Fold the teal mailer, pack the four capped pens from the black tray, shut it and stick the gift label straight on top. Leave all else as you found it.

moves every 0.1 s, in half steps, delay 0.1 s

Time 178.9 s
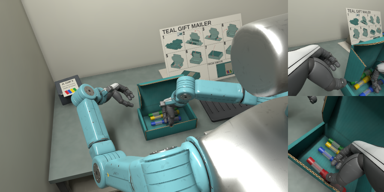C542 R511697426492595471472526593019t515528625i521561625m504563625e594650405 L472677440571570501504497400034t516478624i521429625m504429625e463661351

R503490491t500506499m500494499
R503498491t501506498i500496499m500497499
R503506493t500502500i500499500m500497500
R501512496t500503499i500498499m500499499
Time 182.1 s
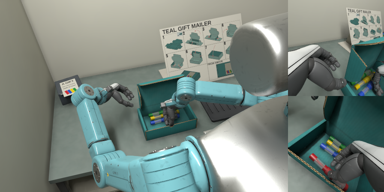C542 R511699425492595471472526592010t515534624i521559625m504559625e595650405 L472677440571570501504497400034t516478624i521429625m504429625e463661351

R497500509513500504500
R497500509513500504500
R498498512510500502500
R498494512507500503500
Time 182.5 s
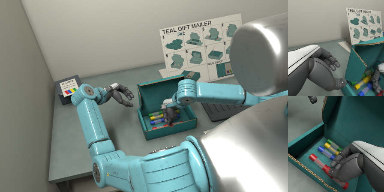C542 R510698428490597479471517594004t515539623i521557624m504558624e596651405 L472677440571570501504497400034t516478624i521429625m504429625e463661351

R498486510504500501500
R499474504t500502500m500499500
R500468498502500500500t500502500i500499500
R501478496t500497502i500499501m500498501
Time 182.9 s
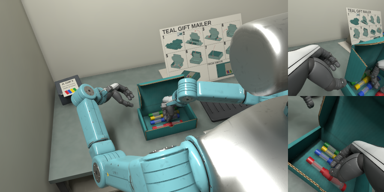C542 R510694430489598482471514595002t515541622i521557624m504558624e596649406 L472677440571570501504497400034t516478624i521429625m504429625e463661351

Rt501504499i500497499m500498499
Rt500497502i500501501m500499501
Rt500502500i500499500m500499500
Rt501509497i500494498m500496499
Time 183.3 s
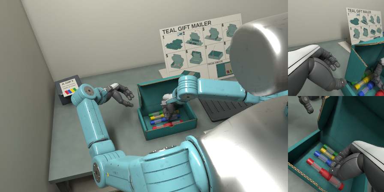C542 R510693429489598482471514595002t515540624i521557625m504556625e596649406 L472677440571570501504497400034t516478624i521429625m504429625e463661351

R500488500t500491500i500506500m500507500 L495494497
R500464498t499484501i500513501m500513500 L484482490
R503452495507498503500m500512501 L480470487501502504500t499503500i500496500m500497500
R511456490519494507500 L487464492501502508500
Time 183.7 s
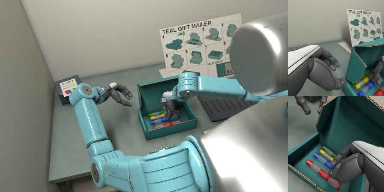C542 R510687429489598484471512595021t515529624i521565625m504566625e596647407 L470673438570571501503498400036t516479624i521428625m504428625e461660351

R528470488525488506500e547500515 L500460500502504514500
R549482490519482503500e568500518 L509454505501506520500
R572490497512476500500e590500517 L513452506501508522500
R593496502512470498500e613498513 L515450508502506524500
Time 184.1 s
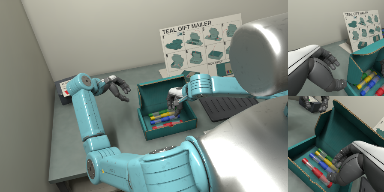C542 R520682428486599497459497591026t515527624i521567625m504567625e610647411 L470665439561580499500499400040t515481624i521425625m504426625e459656353

R600500505510470498500t500498500i500502500m500502500e622492506 L517450507502506524500
R597500511504474501500e619486498 L517452507501508522500
R579500516493486507500 L517456507503508522500
R559500517479500511500 L520460509503506522500
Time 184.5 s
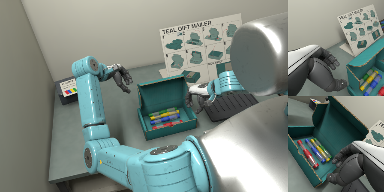C542 R540682430485599498444493583029t515525624i521569625m504569625e634645411 L473655440546589497495500400040t515481624i521425625m504426625e458650358

R545500519470512517500 L524462509501506522500
R542502522468516517500 L528466510502508524500
R540502524468516517500 L536472513501508522500
R536502525468514517500 L549474515503506518500
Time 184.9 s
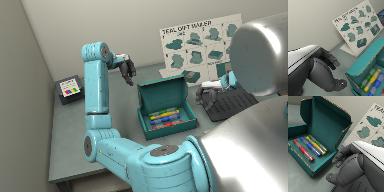C542 R548682433472594478452506587029t515525624i521569625m504569625e645645407 L479648443530595497490500401040t515481624i521425625m504426625e459645363

R530502526468514517500t500494500i500506500m500506500 L557480518502504516500
R525504529468516517500t500488500i500511500m500511500 L564488519502504516500
R517504532468518517500t500484500i500515500m500516500 L566494520502504514500
R509504533468518515500t500487500i500512500m500513500 L566500520502504514500
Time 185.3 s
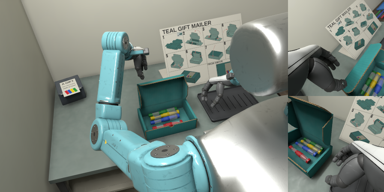C542 R553682439458582461460521589051t515514624i521580625m504580625e650644405 L491645447519598497487500401040t515481624i521425625m504426625e465642369

R501504532468518513500 L566502518502504514500
R495506533469520511500 L566502518502504514500
R491506536469520511500 L566500518504504512500
R488506538470520513500 L568500518504504512500e520474523
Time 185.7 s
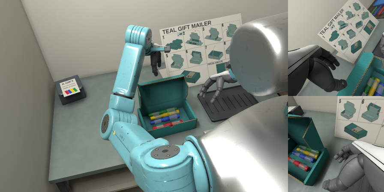C542 R552682446445567451470539587066t515507624i521587625m504588625e647646406 L504645451509600499484500401040t515481624i521425625m504426625e472640375

R486504539470520513500 L563502517502504512500e509464521
R483506537470520513500 L553504514502502512500e513468520
R483506537469520511500 L542504510502502510500
R485506537469520511500 L525506504
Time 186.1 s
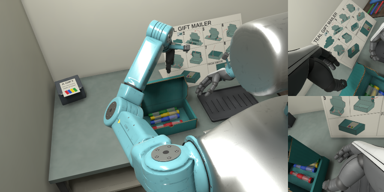C542 R548683453432549446478556579066t515507624i521587625m504588625e639647408 L516646454500600500482500402040t515481624i521425625m504426625e475634379

R485504537470520513500 L512508498
R483504537468520513500 L505514493
R486504528475516510500 L503512493
R494504513488508504500
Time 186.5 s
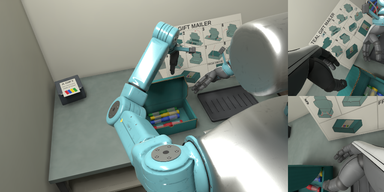C542 R545683461421531447482571568066t515507624i521587625m504588625e631648410 L518648453500600500482500402040t515481624i521425625m504426625e476636379

L502502498
hold
R500500500
L499502496
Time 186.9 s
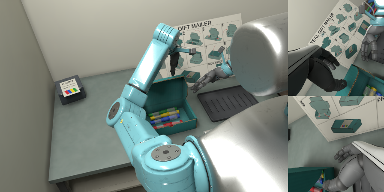C542 R544683461421530447483572567066t515507624i521587625m504588625e630648410 L518648453500600500482500402040t515481624i521425625m504426625e476636378

L509516476e484510488
L517530453
L519536438
L516538435502500500500
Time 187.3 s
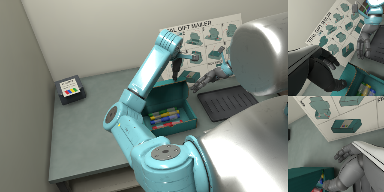C542 R544683461421531447483572568066t515507624i521587625m504588625e630648410 L521653445500600500482500402040t514481624i521425625m504426625e473641375

L517540437504500501500t501500500
L515544439507500503500
L514552443511500504500
R494500501 L512564446513500506500
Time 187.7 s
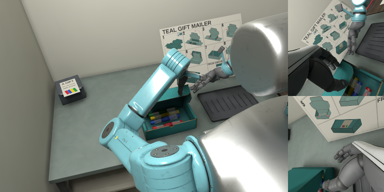C542 R545683461421531447483572568066t515507624i521587625m504588625e630648410 L524661432499600507481507402038t515481624i521429624m504426625e469650367

R467502497 L509572452517500507500
R438504489 L506566459521500507500i500495501
R423504484e455496507 L504542473i500496501
R423502486 L500518490504500501500
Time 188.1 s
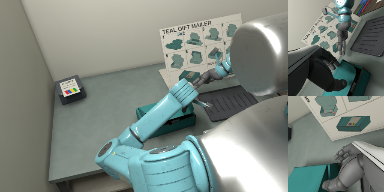C542 R534683459421531447483572567066t515507624i521587625m504588625e624648411 L526673423495598520481519404040t515481624i521425625m504426625e466659356

R423502487
R425504485
R443506482
R463510481
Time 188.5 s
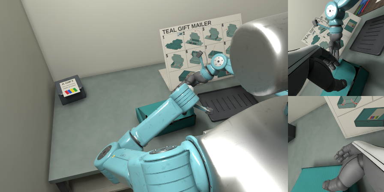C542 R519684455421530447483572567066t515507624i521587625m504588625e613647411 L526673423495598521481519404040t515481624i521425626m504426625e466660355

R481512481
R489510479 L498504502502500502500i499499500
R497508478 L500514502515498504500
R501504478m500499500 L500524500528498508500
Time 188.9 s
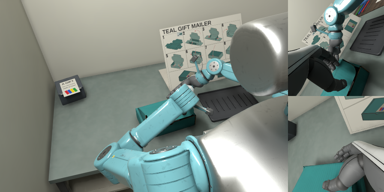C542 R516686451421531448483571568066t515507624i521587625m504589625e613649410 L526674423494597525481523405040t515481624i521425625m504426625e466661354

R502504484 L498528502536500511500
L497524507538500510500e490520459
L498522510540500510500i500501500e492520461
Rm499497500 L496520515540500510500
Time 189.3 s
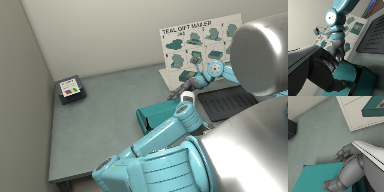C542 R517686450421531448483571568067t515506624i521587625m505589625e615650409 L525678425487586549479546414042t515482624i520424625m504426625e464665345

L496516515538500510500t500498500i501502500
Rm499496500 L496512515536500509500
L496508511523500507500
L497504507t500497500
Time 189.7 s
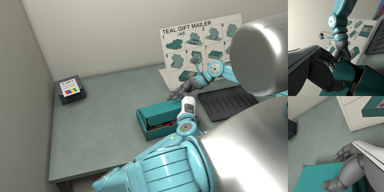C542 R517686450421531448483571568067t515506624i521587625m505589625e615650409 L525680428483572567476563426041t515482624i521426626m504426625e465669339

Rm499495500
hold
Rm498495500 Lt500497500
L499508504496500499500
L499516504485500496500
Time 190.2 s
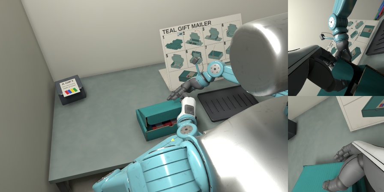C542 R517686450420531448483571568066t515506624i521587625m504589625e615650409 L525680428483572568475563427040t515481624i521426626m504426625e465669339

Rm499495500 L499520504477500495500
Rm499494500 L498518502471500494500
L497516496469500493500t499502500i500497500m500496500e494484525
L500512490469500493500t499502500
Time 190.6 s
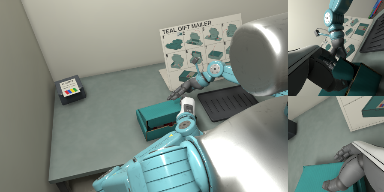C542 R517686450420531448483571568066t515506624i521587625m504588625e615650409 L525684427486583555478551417042t516482625i521424626m504426625e464667342

L500512486471500494500i500498500
L501512482475500496500i500499500
L502510484479500495500
L500508490485500496500t500501499i500502499
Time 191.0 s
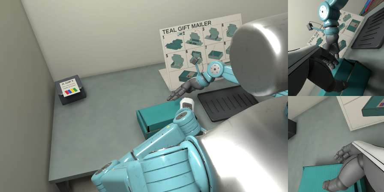C542 R517687449421531447483572568064t515506624i521587625m503584625e615651409 L526686423490592538480536409049t515484625i521418626m504422625e464666345

R505490503t501507500i500494500m501494500 L501508494490500498500i500504499
R513476508t501512500i500489500m501490500 L500512498492500499500t500501500i500505500
R517470507504496499500t500513500i500488500m501488500 L500516498492500499500
R519476505514490496500t500511500i500488500m500488500 L500520498490500498500i500505500
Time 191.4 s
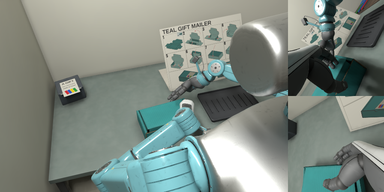C542 R518683450421531447483571568048t515515624i521579625m504576626e617649410 L526688421492595531481529406049t515485624i521420625m504422625e464666345

R516482502521484495500t500510500i500488500m500503500 L500518498491500497500
R516486498525480494500t500509500i500488500 Li500505500
R516490496527478494500t500509500i500489500 L502498500498500500500
R515492494527478492500t500510500i500494500 L500488500
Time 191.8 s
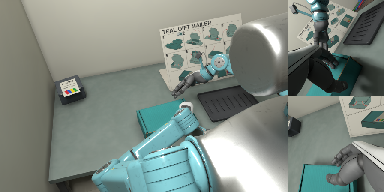C542 R522680450429542444476561576028t515527624i521564626m504575626e620647412 L526691421493596527481526405049t515485624i521421625m504422625e464666345

R517492493527478492500t500502499i500497499m500497499 L494478501t500494500i500505500m500505500
R517492493527476494500t501512496i500490496m500490498e517484507 L486470500t500489500i500505500m500511500
R517492493527476494500t500502500i500499500m500495500 L480468499t500489500i500505500m500511500
R517492491527478494500t499499501m500493500 L475468498t500496500i500505500m500505500
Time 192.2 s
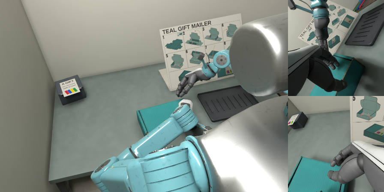C542 R526679449441557443466546582011t516537622i521554623m504570624e623644413 L524686421493596527481525405034t515478625i521428625m504429625e462664346

R517494491527478492500t499497502m500490501 L475468498t500497500i500505500m500502500e476478504
R517494491527478492500t500501500i500499500m500496500 L476468500t500497499i500502500m500501500
R517492491527478494500t502516494i499489496m500497498 L482476499t501490498i500505499m500504499
R519494491527478494500t500501500i500501500m500498500 Lt500498500i500502500m500501500
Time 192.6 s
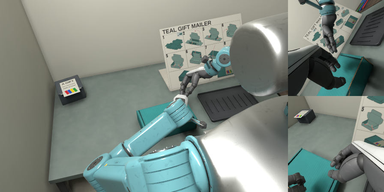C542 R530678447453571448455531583009t515536624i521557625m504563625e627642414 L519679420493596527481525405025t515473624i521433625m504433625e458660346

R517494491527478494500t500499500i500501500m500499500 L498496500t500495499i500505499m500502500
R517494491527478492500t500500501i500499500m500499500 Lt499504501i500499501m500498501
R517492489527478492500t501510496i500492497m500496498 L500500500
R519492489527478494500t502516494i500489496m500494498
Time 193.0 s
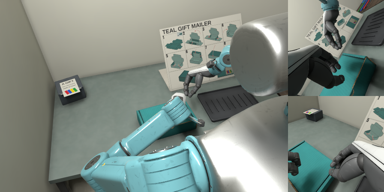C542 R534677445465583457443517580003t516540623i521554624m504561624e631640414 L518678420493596527481525405020t515470624i521435625m504434625e458659347

R515496492521482495500t499494502i500505502m500500501 Li500499500
Rt500493503m500504502
Rt500492502i500505501m500501502
R498500500500500500500t500496501
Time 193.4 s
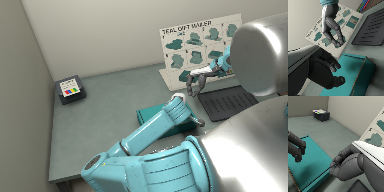C542 R537677444471589465435509576006t515538624i521557625m504561625e633639414 L519678420493596527481525405024t515472624i521434626m504433626e458660347

hold
B500500499
R500500500 B497503489
B493508472
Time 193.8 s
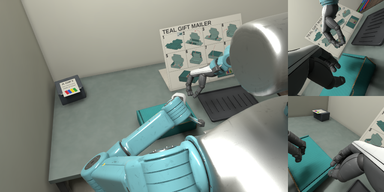C542 R538677444471589465436509576009t515535624i521558625m504559625e634639413 L520679421494596527480525405024t515473624i521434626m504433626e458660347

B490513456
B489516449
B489515452
B492510465
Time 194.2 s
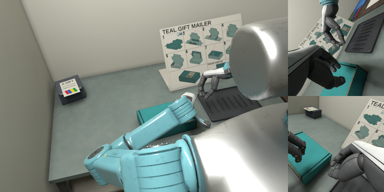C542 R552677441466589470448509585009t515535624i521558625m504559625e642639396 L530678420497596527467525409024t515473624i521434626m504433626e458660356

B496504484
hold
hold
hold
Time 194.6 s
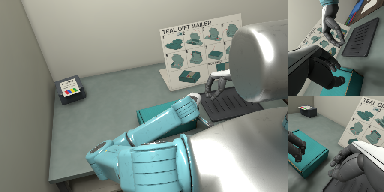C542 R554677440465589470450509586009t515535624i521558625m504559625e644639392 L532679419498596527464525410024t515473624i521434626m504433626e459660358

hold
hold
hold
R494500503502494500500 L459500510505490503500
R489500506504490499500 L418500521507482507500
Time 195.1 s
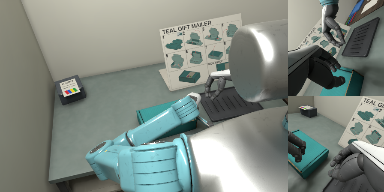C542 R554677440466589470449509585009t515535624i521558625m504559625e643639393 L529678420497596529466526410024t515473624i521434626m504433626e457659357

R485500506506488499500 L398500524509478507500
R485500506506488499500 L400498523509478507500
R485500506506488499500 L402500523509478509500e455476469
R485500506506488499500 L401500525509476509500e457474470
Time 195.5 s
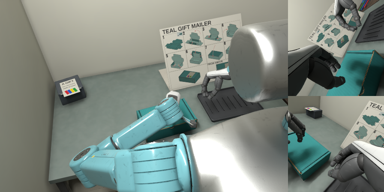C542 R551677441469591471441506581009t515535624i521558625m504559625e640639394 L508678425487593533479530407024t515473624i521434626m504433626e447655349

R485500506506488499500 L401500525509476507500
R487502506506488499500 L401500525509476507500
R487502506506488499500 L403500525509478509500
R485500506506486499500 L403500525509478509500
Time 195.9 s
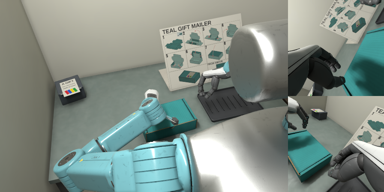C542 R548677443472592472434503575009t515535624i521558625m504559625e636639395 L486678431476590536493536407024t515473624i521434626m504433626e440650343

R485500506506486499500 L401498525509478509500
R487500506506488499500 L401500525509476509500e479480483
R487500506506488501500 L403500525509476509500
R485500506506488501500 L403500525509478507500
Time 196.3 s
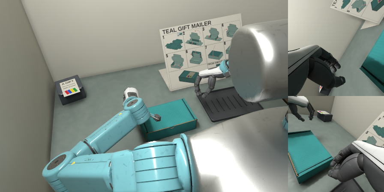C542 R545677444475593474427500569009t515535624i521558625m504559625e632638396 L465678436464586537507542409024t515473624i521434626m504433626e436647340

R485500506506488499500 L401500525509478507500
R485500506506488499500 L401500525509478509500
R486502504506488499500 L403500525509478509500
R487502506506488499500 L403500525509478509500e499496504
